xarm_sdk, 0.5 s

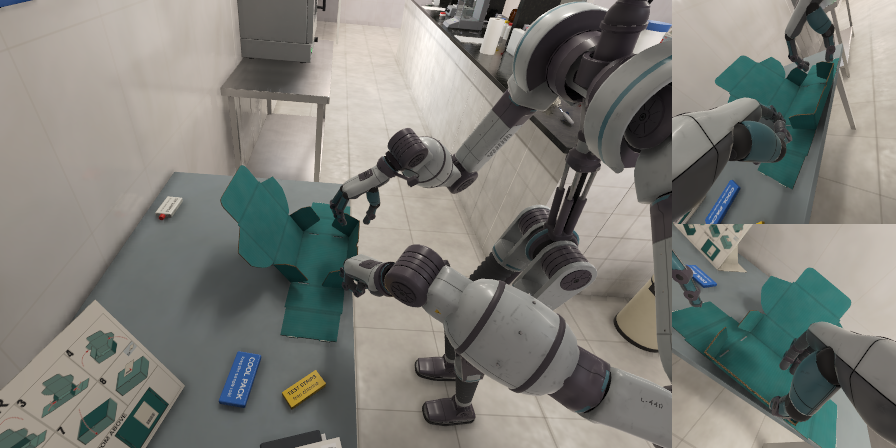R 507 -34 924, 2 0 -100, 100 9 2, 50, tips 21 22 153, 29 91 155, 6 94 154. L 505 252 912, 6 -6 -100, -63 77 -9, 0, tips 44 -96 117, 40 -136 150, 8 -50 80. Base. Camera 605 800 1575, -4 -78 -63, -100 -1 8
right.set_servo_cartesian([506.7, -34.2, 923.7, 178.9, 0.1, 95.3])
right.set_gripper_position(358)
right.move_thumb(21.4, 22.0, 153.0)
right.move_index(29.5, 91.2, 154.5)
right.move_middle(5.6, 93.8, 154.3)
left.set_servo_cartesian([505.5, 252.0, 911.8, -175.1, 0.2, -140.4])
left.set_gripper_position(0)
left.move_thumb(44.0, -95.8, 117.4)
left.move_index(40.5, -135.8, 149.8)
left.move_middle(7.8, -50.1, 80.2)
base.move(0.0, 0.0, 0.0)

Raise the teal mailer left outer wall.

right.set_servo_cartesian([500.8, -5.9, 914.8, 176.5, -0.1, 86.4])
right.set_gripper_position(331)
right.move_thumb(21.3, 24.5, 152.9)
right.move_index(29.5, 91.4, 154.5)
right.move_middle(5.8, 91.3, 154.3)
left.set_servo_cartesian([505.3, 252.0, 911.7, -175.1, 0.2, -140.4])
left.move_thumb(43.9, -95.7, 117.3)
left.move_index(40.8, -136.2, 149.6)
left.move_middle(7.8, -50.1, 80.1)
base.move(-0.2, 0.0, 0.0)
